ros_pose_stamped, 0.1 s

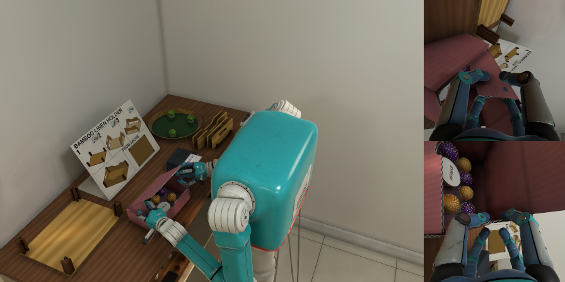R 405 -59 142, 87 44 -24, 49 -66 57, 26, tips 0 -20 123, 21 0 123, 0 20 123, -20 0 123. L 431 157 128, 90 -39 -21, 43 86 26, 26, tips 0 20 123, 20 0 123, 0 -20 123, -20 0 123. Base. Camera -300 986 1261, 37 -71 -60, -89 -45 -2
right_pose: {position: {x: 0.4051, y: -0.0593, z: 0.1420}, orientation: {x: 0.672, y: 0.411, z: 0.614, w: 0.051}}
right_gripper: {position: 0.0264}
right_thumb: {thumb_x: 0.0000, thumb_y: -0.0195, thumb_z: 0.1226}
right_index: {index_x: 0.0215, index_y: 0.0000, index_z: 0.1234}
right_middle: {middle_x: 0.0000, middle_y: 0.0203, middle_z: 0.1233}
right_ring: {ring_x: -0.0198, ring_y: 0.0000, ring_z: 0.1229}
left_pose: {position: {x: 0.4306, y: 0.1574, z: 0.1278}, orientation: {x: 0.259, y: 0.733, z: -0.041, w: 0.628}}
left_gripper: {position: 0.0261}
left_thumb: {thumb_x: 0.0000, thumb_y: 0.0197, thumb_z: 0.1231}
left_index: {index_x: 0.0197, index_y: 0.0000, index_z: 0.1228}
left_middle: {middle_x: 0.0000, middle_y: -0.0198, middle_z: 0.1234}
left_ring: {ring_x: -0.0204, ring_y: 0.0000, ring_z: 0.1233}
base: {forward: 0.0000, left: 0.0000, turn_left: 0.000}

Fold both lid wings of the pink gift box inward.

right_pose: {position: {x: 0.4055, y: -0.0573, z: 0.1380}, orientation: {x: 0.667, y: 0.407, z: 0.621, w: 0.051}}
right_gripper: {position: 0.0214}
right_thumb: {thumb_x: 0.0000, thumb_y: -0.0145, thumb_z: 0.1206}
right_index: {index_x: -0.0015, index_y: 0.0000, index_z: 0.1104}
right_middle: {middle_x: 0.0000, middle_y: 0.0197, middle_z: 0.1234}
right_ring: {ring_x: -0.0199, ring_y: 0.0000, ring_z: 0.1229}
left_pose: {position: {x: 0.4319, y: 0.1642, z: 0.1273}, orientation: {x: 0.253, y: 0.734, z: -0.041, w: 0.629}}
left_thumb: {thumb_x: 0.0000, thumb_y: 0.0198, thumb_z: 0.1237}
left_index: {index_x: 0.0198, index_y: 0.0000, index_z: 0.1227}
left_middle: {middle_x: 0.0000, middle_y: -0.0201, middle_z: 0.1234}
left_ring: {ring_x: -0.0014, ring_y: 0.0000, ring_z: 0.1143}
